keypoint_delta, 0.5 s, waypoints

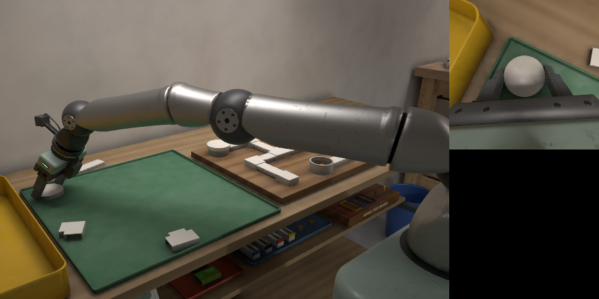R -421 455 900, -51 84 19, 35 0 94, 67. Camera 477, 0 37 93, 100 -1 0

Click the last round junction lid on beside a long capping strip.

R518460502502499509498499494
